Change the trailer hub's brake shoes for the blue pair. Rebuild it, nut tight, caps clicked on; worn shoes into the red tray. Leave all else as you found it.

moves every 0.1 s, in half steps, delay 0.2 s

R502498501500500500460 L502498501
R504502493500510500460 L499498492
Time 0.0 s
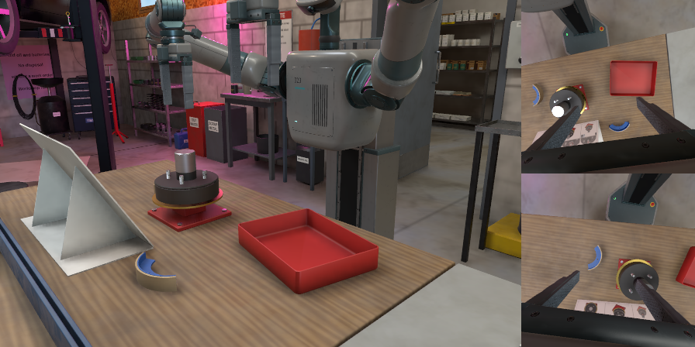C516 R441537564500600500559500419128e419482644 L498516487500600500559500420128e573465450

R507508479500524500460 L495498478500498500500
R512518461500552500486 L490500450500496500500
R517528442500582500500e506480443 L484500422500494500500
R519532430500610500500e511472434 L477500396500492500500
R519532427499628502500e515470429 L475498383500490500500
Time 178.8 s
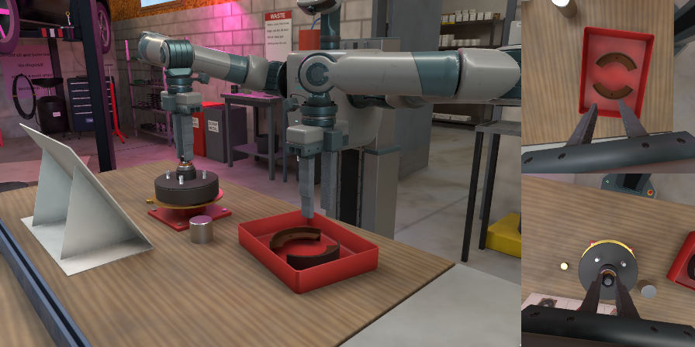C516 R451567525500600501565500424026e419495604 L528576445500600500574500567047e613511435

R500500503499644502500
R500500503499644502500e511470499
R500500503499646502500
R500500503499646502500
R500500503499646502500e514466496
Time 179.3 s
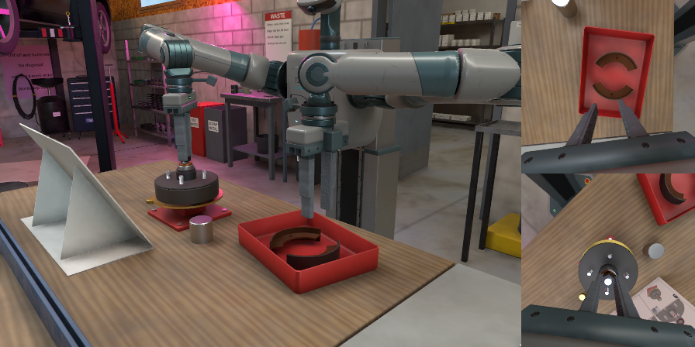C516 R451567525500600500473500404026e421489604 L528576445500600500574500567047e613511435

R500500503500646500500
R500500503500646500500e518460494
R500500503500646500500
R500500503500646500500
R500500503500646500500e523460491
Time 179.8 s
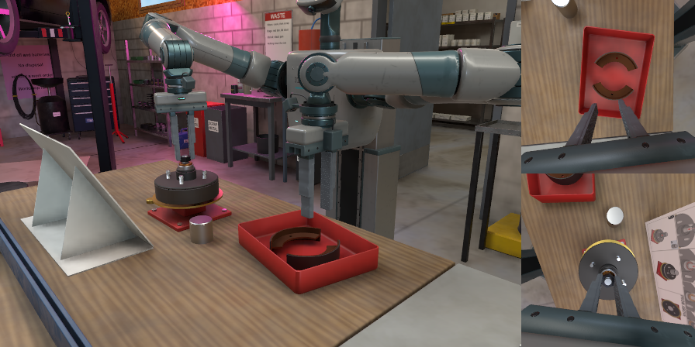C516 R451567525501600500402501480026e424482604 L528576445500600500574500567047e613511435

R502500504502646501500
R502500504502646501500
R502500504500646500500
R502500504500646500500e534454484
R502500504500644500500
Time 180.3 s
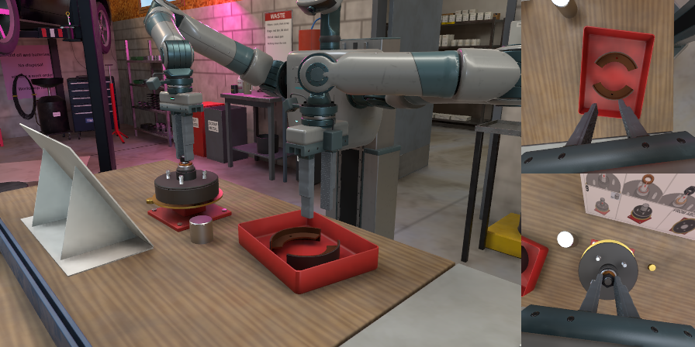C516 R451567525500600500438500578026e429472603 L528576445500600500574500567047e613511435

R502500504500644500500
R500500503500638500500
R500500503500598500500
hold
R500498503500516500500
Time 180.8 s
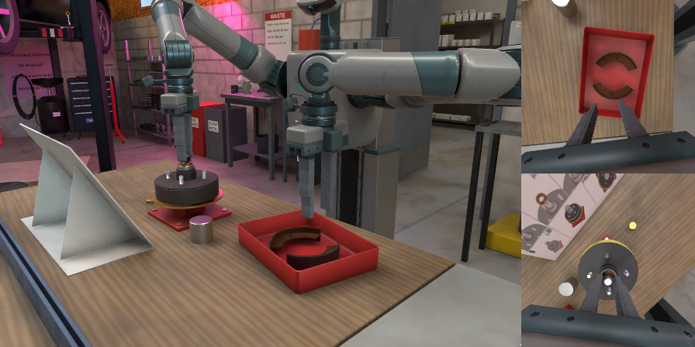C516 R451567525500600500538500592026e437462601 L528576445500600500574500567047e613511435

hold
hold
R500500503500500500514
hold
hold
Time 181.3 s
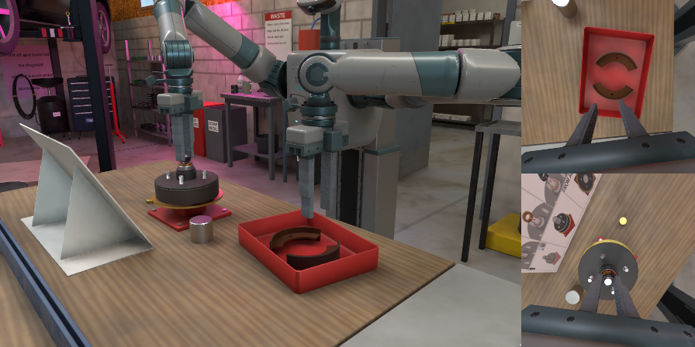C516 R451567525500600500550500587026e439459600 L528576445500600500574500567047e613511435

hold
R502496501500492500500
R503496503500450500500
R502496504500404500500e472534505
R499498504500370500500
R499498504500360500500
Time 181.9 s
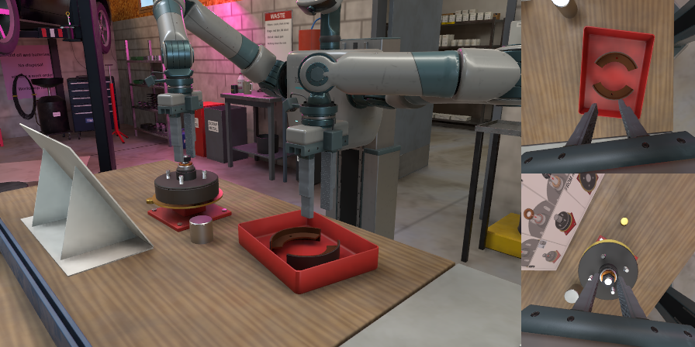C516 R451567525500600500543500590040e438460600 L528576445500600500574500567047e613511435

R500498503500356500500
R502498501500356500500
R502500501500354500500e471550504
R500500503500356500500
R500500503500356500500
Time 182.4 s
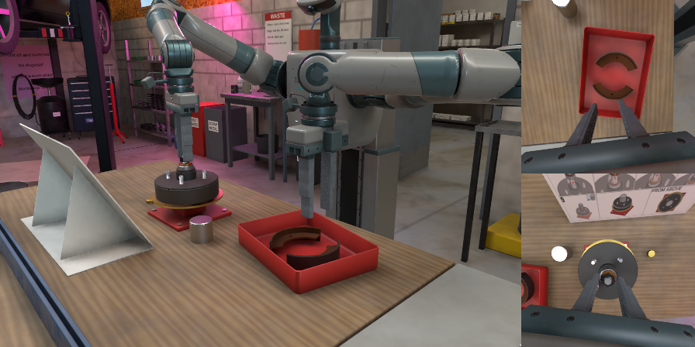C516 R451567525500600500445500584040e430471603 L528576445500600500574500567047e613511435

R500498503500356500500e477544502
R500498503500354500500
R500498503500354500500
R502500504501354498500e483542499
R500500503501356498500
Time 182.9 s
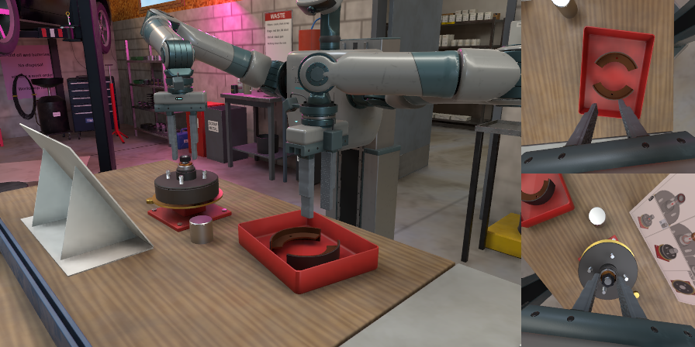C516 R451567525500600500400500491040e425480604 L528576445500600500574500567047e613511435

R500500503500356500500
R500498503500356500500e487536497
R503498503500354500500
R500498503500354500500
R500500503500354500500e492532494
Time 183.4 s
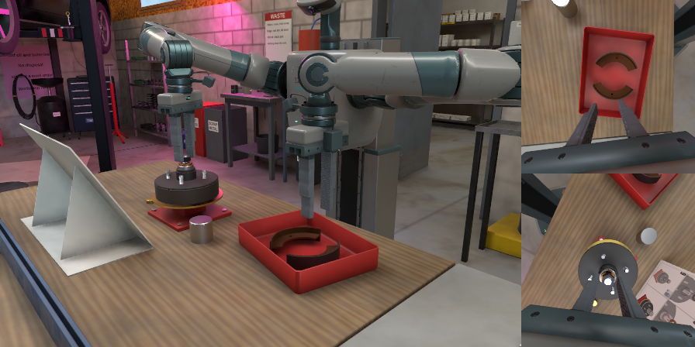C516 R451567525500600500462500407040e421489604 L528576445500600500574500567047e613511435

R500498503500356500500
R500498503500356500500
R502498504500356500500e494528495
R500500503500354500500
R500498503500362500500
